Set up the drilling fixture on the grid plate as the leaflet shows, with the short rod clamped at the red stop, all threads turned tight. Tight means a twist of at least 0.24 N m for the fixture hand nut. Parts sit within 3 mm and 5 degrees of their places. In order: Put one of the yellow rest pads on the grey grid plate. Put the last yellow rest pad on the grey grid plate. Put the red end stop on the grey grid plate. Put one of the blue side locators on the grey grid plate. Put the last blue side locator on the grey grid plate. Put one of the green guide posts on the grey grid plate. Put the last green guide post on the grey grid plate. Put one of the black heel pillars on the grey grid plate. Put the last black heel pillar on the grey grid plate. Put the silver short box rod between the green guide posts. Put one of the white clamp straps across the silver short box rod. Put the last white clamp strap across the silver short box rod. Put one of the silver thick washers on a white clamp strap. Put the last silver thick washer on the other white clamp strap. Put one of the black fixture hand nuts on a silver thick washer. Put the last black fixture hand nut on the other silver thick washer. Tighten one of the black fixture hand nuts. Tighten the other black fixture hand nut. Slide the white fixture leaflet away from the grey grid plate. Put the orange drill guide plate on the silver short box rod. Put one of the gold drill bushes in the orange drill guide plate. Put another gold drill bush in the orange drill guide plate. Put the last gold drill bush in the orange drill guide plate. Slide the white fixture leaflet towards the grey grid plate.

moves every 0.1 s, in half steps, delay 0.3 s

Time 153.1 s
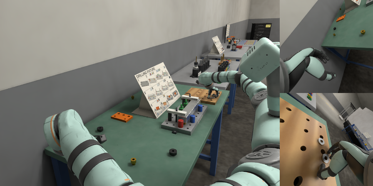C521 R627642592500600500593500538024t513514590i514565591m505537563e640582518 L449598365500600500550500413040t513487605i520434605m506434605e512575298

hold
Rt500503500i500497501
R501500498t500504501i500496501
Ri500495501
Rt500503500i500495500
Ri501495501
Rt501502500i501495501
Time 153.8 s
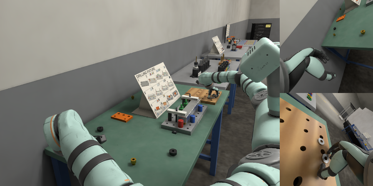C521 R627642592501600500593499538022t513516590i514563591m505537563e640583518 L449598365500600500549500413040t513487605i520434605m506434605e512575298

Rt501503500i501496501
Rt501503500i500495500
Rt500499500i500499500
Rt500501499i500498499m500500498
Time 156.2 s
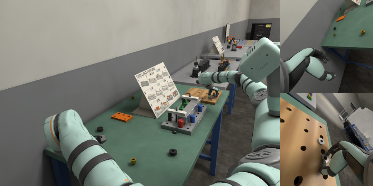C521 R627642592500600500593500538013t514522590i514556591m505538554e641582518 L449598365500600500550500413040t513487605i520434605m506434605e512575298

R502476496500498500500
R502474496i500498500m500500502
R498468495500494500500
R490456486500488500500
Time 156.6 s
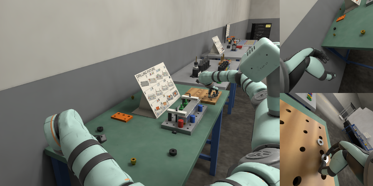C521 R627641592500600500593500538013t514521590i515555591m505537555e641582518 L449598366500600500549500413040t513487605i520434605m506434605e512575298

R484452478500486500500
R492470485500490500500
R498488495
hold
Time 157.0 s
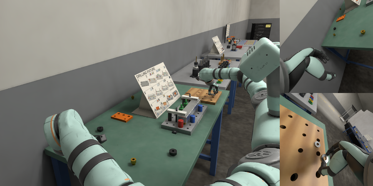C521 R626633591500600500590500543013t514521590i515555592m505537557e644578517 L449598366500600500550500413040t513487605i520434605m506434605e512575298

hold
hold
R480480474500486500500
R457464448500472500500
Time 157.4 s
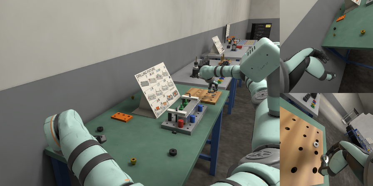C521 R625630589500600500588500547013t514521590i515555592m505537557e646576516 L449598366500600500550500413040t513487605i520434605m506434605e512575298

R444464435500468500500
R436472428499466502500
R433478425499466502500t500502500i501496499
R431484424497468501500
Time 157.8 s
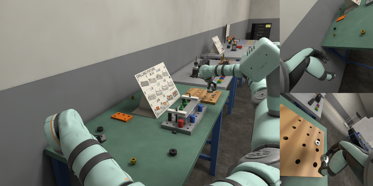C521 R621627586500600500585499553013t514521590i515555592m505537557e650572514 L449598366500600500549500413040t513487605i520434605m506434605e512575298

R430486423497470501500t500503499m500500499
R429486420497470501500t500504498i500495498m500500498
R431488421498470499500e479496505
R431488421500470500500
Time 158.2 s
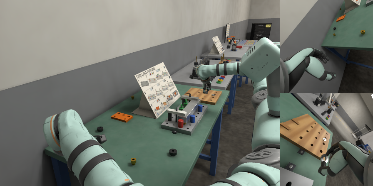C521 R605622568500600501566499575012t514521591i515555592m505537557e654569512 L449598365500600500550500413040t513487605i520434605m506434605e512575298

R429486420499468502500m500500499
R429486420497466501500
R430486423497466501500
R430486423497466501500
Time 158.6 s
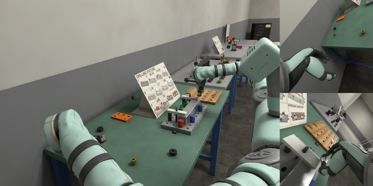C521 R590620551500600501548499588012t514522591i514555592m505537555e652568513 L449598365500600500550500413040t513487605i520434605m506434605e512575298

R431488421498466499500
R431488421500466500500
R433488425499464502500
R437488431499464502500
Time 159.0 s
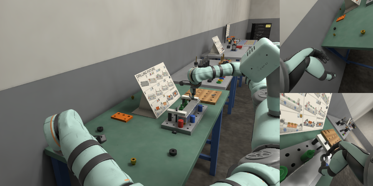C521 R574617534500600500523500597012t514522591i514555592m505537554e644568515 L449598365500600500550500413040t513487605i520434605m506434605e512575298

R448492439497466501500
R457494448497468501500
R462496456499476502500t500503498i501496498
R468498463500484500500t500502499
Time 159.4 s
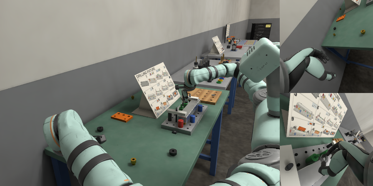C521 R559615518500600501497499600012t514522591i514555592m505537554e631569516 L449598365500600500550500413040t513487605i520434605m506434605e512575298

R475506469500488500500i501497499m500500501
R482514477499492502500m500500502
R492510489
hold
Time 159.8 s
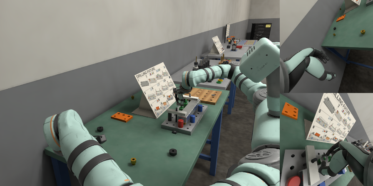C521 R549615508501600500478500598012t514522591i515555592m505537554e623571516 L449598365500600500550500413040t513487605i520434605m506434605e512575298

hold
hold
hold
hold
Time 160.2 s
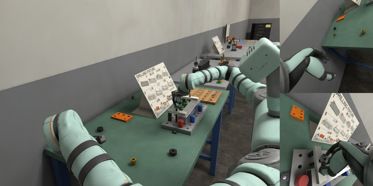C521 R547617505500600500474500597012t514522591i515555592m505537556e620572516 L449598365500600500549500413040t513487605i520434605m506434605e512575298

hold
R504498502
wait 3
R504496500
R506498501
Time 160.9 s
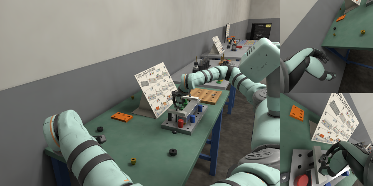C521 R547617505500600500475500597012t514522591i515555592m505537556e620572516 L449598365500600500549500413040t513487605i520434605m506434605e512575298

R504500500
R503504499
R503506499
R502506501
hold
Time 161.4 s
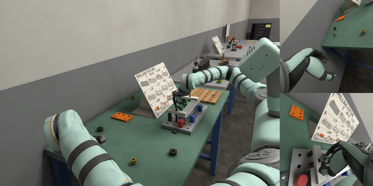C521 R547617505500600500475500597012t514522591i515555592m505537556e621572516 L449598365500600500550500413040t513487605i520434605m506434605e512575298

hold
hold
R503508499
R503518499
R503514499
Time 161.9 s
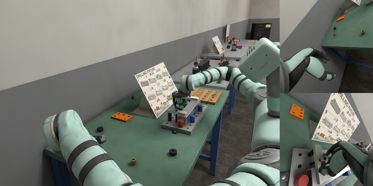C521 R547619505500600500475500597012t514522591i515555592m505537556e621573516 L449598365500600500549500413040t513487605i520434605m506434605e512575298

R503504499
R503500499
hold
hold
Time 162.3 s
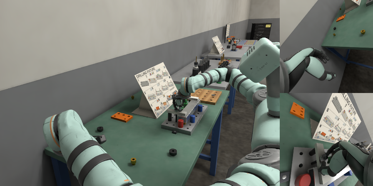C521 R547622505500600500475500597012t514522591i515555592m505537556e621574517 L449598365500600500550500413040t513487605i520434605m506434605e512575298

R503498499i500497499
R503496499t500501500i500499500
Rt500499500i500501500
Rt500498500
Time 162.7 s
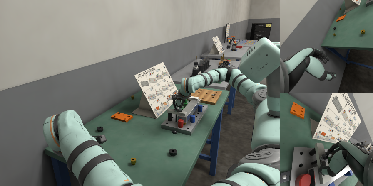C521 R547622505500600500475500597012t514522591i515555592m505537556e621574517 L449598365500600500550500413040t513487605i520434605m506434605e512575298

R503494499t500497500i500502500
R504490502t500497500i500503500
R513474514500504500500t499494500i499507500m500500501
R525460526500510500500t499494500i499508500m500500503
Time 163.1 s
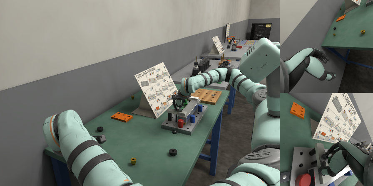C521 R547622505500600500475500597014t514521591i515556592m505537556e621574517 L449598365500600500550500413040t513487605i520434605m506434605e512575298

R543466547500518500500m500500504
R561480568500526500500i499503499m500500504
R569492579500526500500m500500503
R571502580501526498500
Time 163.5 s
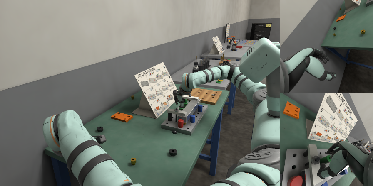C521 R551616510500600500480500598023t513515591i514563592m505537558e624572516 L449598365500600500549500413040t513487605i520434605m506434605e512575298

R569504579503524499500
R568506578502522501500
R569506579500522500500
R569506579501522498500
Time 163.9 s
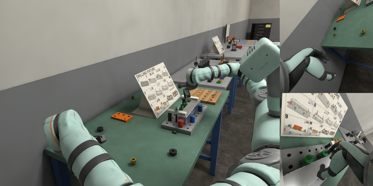C521 R566616527500600499500501600025t513513591i513565591m505537562e639569516 L449598365500600500550500413040t513487605i520434605m506434605e512575298

R569506579501522498500
R569506579502522501500
R569506579502522501500
R569508579501520498500
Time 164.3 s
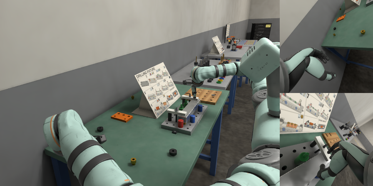C521 R581618545500600499516500599025t513513591i513565591m505537562e651568513 L449598365500600500549500413040t513487605i520434605m506434605e512575298

R569508579501520498500
R569506579502522501500
R568506578502520501500
R568506578503520499500
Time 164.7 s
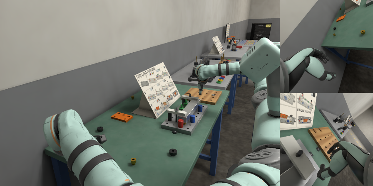C521 R594620560500600499530501595025t513513591i513565591m505537562e657567511 L449598365500600500549500413040t513487605i520434605m506434605e512575298

R569508576503522499500
R568510578502522501500
R568512578502524501500
R567518575503526499500
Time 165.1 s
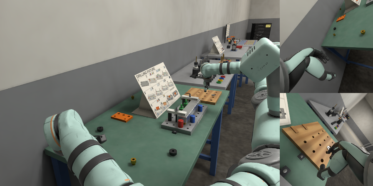C521 R611622581500600499547500588025t513513591i513565591m505537562e658568511 L449598366500600500550500413040t513487605i520434605m506434605e512575298

R561530570503524499500e443538522
R550540560503520499500
R532542539503516499500
R516542517503510499500
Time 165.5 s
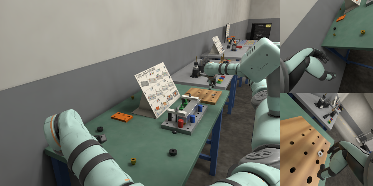C521 R624625596500600499561501579025t513513591i513565591m505537562e651573514 L449598366500600500550500413040t513487605i520434605m506434605e512575298

R504526505503504499500
hold
hold
hold
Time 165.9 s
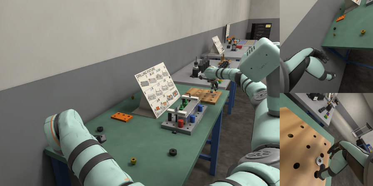C521 R633635606500600500571500571025t513513591i513565591m505537562e641582518 L449598366500600500550500413040t513487605i520434605m506434605e512575298

hold
hold
R500496496
R498496495
hold
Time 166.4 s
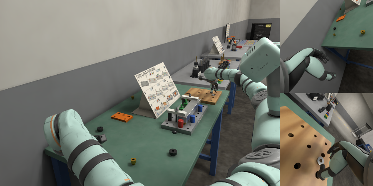C521 R632636606500600500571500571025t513513591i513565591m505537562e640583518 L449598366500600500550500413040t513487605i520434605m506434605e512575298

hold
hold
R502508496t500501499i500499500
R500518496
R500518496
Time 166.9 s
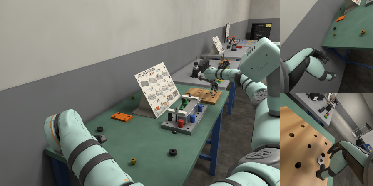C521 R632636605500600500571500571025t513513591i513565591m505537562e640583518 L449598366500600500550500413040t513487605i520434605m506434605e512575298

R502514496
R502512496
R502510496
R501506498
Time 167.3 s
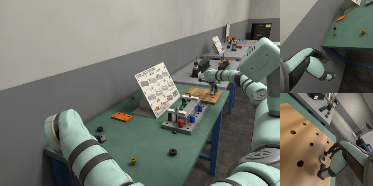C521 R632639605500600500571500571024t513514590i513564591m505537562e640584518 L449598366500600500550500413040t513487605i520434605m506434605e512575298

hold
R501500498t502500501
hold
hold
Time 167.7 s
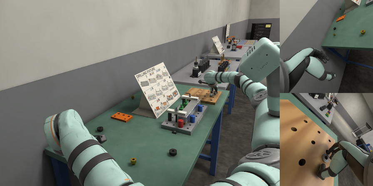C521 R632642605500600500571500571024t513514590i513564591m505537562e640586518 L449598366500600500550500413040t513487605i520434605m506434605e512575298

Rt501504500i501495500
R501502498
Ri501495500
Rt500503501i499500500
hold
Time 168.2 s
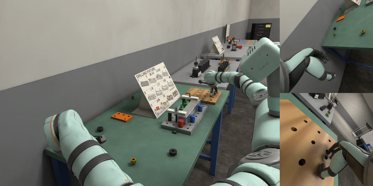C521 R632642605500600500571500571022t514516590i514562591m505537562e640586518 L449598365500600500550500413040t513487605i520434605m506434605e512575298

Rt501503501i500501500
hold
Rt501503501
hold
hold
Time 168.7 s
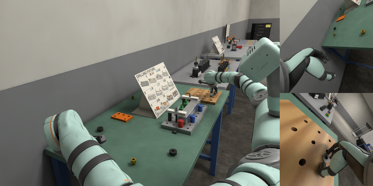C521 R632642605500600500571500571019t514519590i514563592m505537562e640586518 L449598365500600500550500413040t513487605i520434605m506434605e512575298

hold
Rt500502500
Rt500498500i500498499
Rt500501500i500496499m500500499
Rt500501500i500495499m500500497
Rt500502500
Rm500500497
Rt500502500m500500497
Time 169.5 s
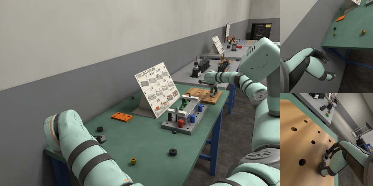C521 R632642605500600500571500571018t514520590i514562592m505537561e640586518 L449598365500600500549500413040t513487605i520434605m506434605e512575298

hold
Rm500500497
hold
hold
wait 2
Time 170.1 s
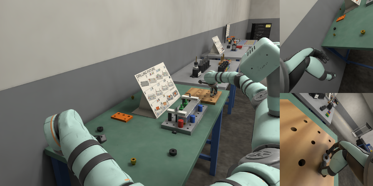C521 R632642605500600500571500571016t514521589i514561591m505537556e640586518 L449598366500600500549500413040t513487605i520434605m506434605e512575298

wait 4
R500498496
R500496496
R500492496m500500499
R500490496t501502500i501495499
R500486496
R500478496t500502500
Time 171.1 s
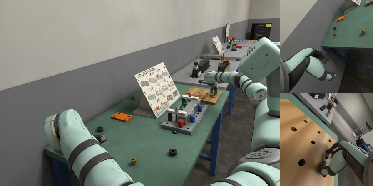C521 R632642605500600500571500571015t514522590i514561592m505537555e640586518 L449598366500600500550500413040t513487605i520434605m506434605e512575298

R498476495t500502500i500498500
R497476494t500502500i500498500
R484474483t500499501i500499501m500500508
R474474473500498500500t500502501i500496501
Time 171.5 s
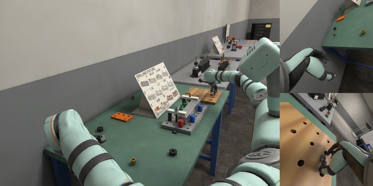C521 R632640605500600500571500571011t514523590i515557591m505537554e640584518 L449598366500600500550500413040t513487605i520434605m506434605e512575298

R482482479t500503501i500496501m500500507
R496492491i500495500
Rt500503500i501495500
Ri501495500
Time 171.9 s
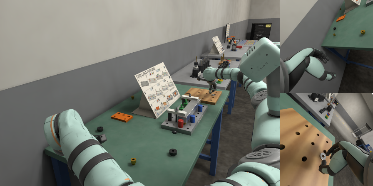C521 R628635602500600501570500572008t514525591i515554592m505537561e644580517 L449598366500600500550500413040t513487605i520434605m506434605e512575298

Ri501495500
Rt500503500i500495500
Rt500503500i500495500
Rt500504500
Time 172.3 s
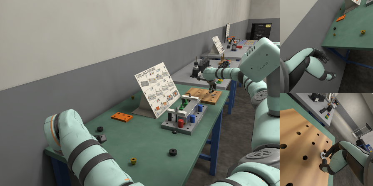C521 R628635601500600500570500572002t515529591i516548592m505537562e644580517 L449598366500600500550500413040t513487605i520434605m506434605e512575298

R507492504t500495499i499509499
R520486517500502500500t499488500i498516499
R526494520t499484500i498520499
R518510514
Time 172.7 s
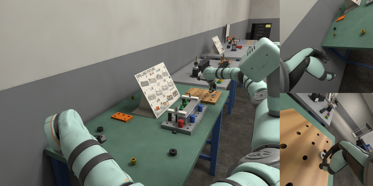C521 R628634601500600500570500572000t515532591i516543592m505537562e644580517 L449598366500600500550500413040t513487605i520434605m506434605e512575298

R510514507t499493500i499507500
R506506501
hold
hold
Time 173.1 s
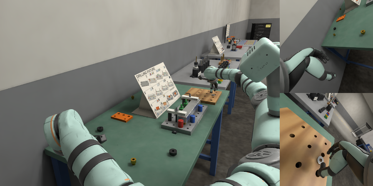C521 R632635605500600500571500571021t514516591i514564591m505537562e641583518 L449598366500600500550500413040t513487605i520434605m506434605e512575298

hold
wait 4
R502506496
R502516496
R502518496
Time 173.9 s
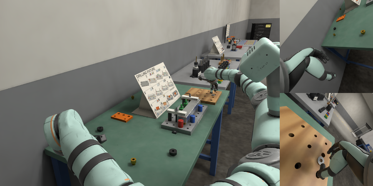C521 R632636606500600500571500571024t513515591i513565591m505537562e640583518 L449598366500600500550500413040t513487605i520434605m506434605e512575298

R502516496
R499512497
R500508496
R502504496
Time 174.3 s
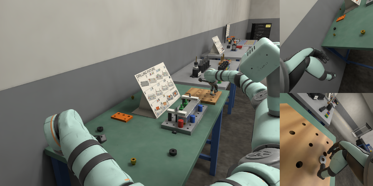C521 R632639606500600500571500571024t513515591i513565591m505537562e640585518 L449598366500600500550500413040t513487605i520434605m506434605e512575298

R502502496
hold
hold
Rt500499500
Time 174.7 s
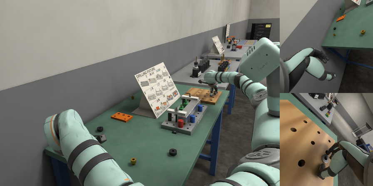C521 R632642606500600500571500571024t513515591i513565591m505537562e640586518 L449598366500600500549500413040t513487605i520434605m506434605e512575298

hold
Rt500502500i500497500
Rt501504500i501495500
Rt501504501
R503498499i501495500
Ri500501500
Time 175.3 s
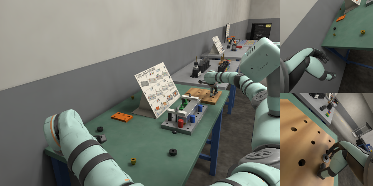C521 R632642605500600500571500571023t513515590i513564591m505537562e640586518 L449598366500600500550500413040t513487605i520434605m506434605e512575298

Rt500503500
hold
Rt501503500
Rt501503500
hold
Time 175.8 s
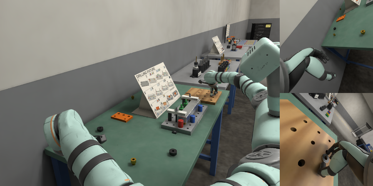C521 R632642605500600500570500571018t514519590i514562592m505537562e640586518 L449598365500600500550500413040t513487605i520434605m506434605e512575298

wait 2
Rt500502501
hold
Rt500499500i500498499
Rt500501499i500495499m500500497
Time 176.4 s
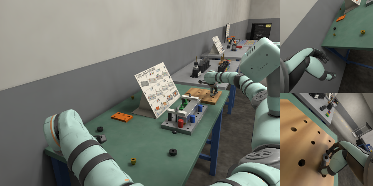C521 R632642605500600500570500571015t514523590i514562592m505537562e640586518 L449598365500600500550500413040t513487605i520434605m506434605e512575298

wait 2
Rt500502500i500497500m500500497
hold
Rm500500497
Ri500497499m500500497
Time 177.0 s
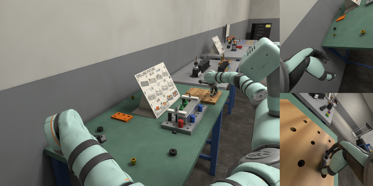C521 R632642606500600500571500571012t514523590i514559591m505537560e640586518 L449598366500600500549500413040t513487605i520434605m506434605e512575298

hold
Rt500502499m500500498
hold
hold
hold
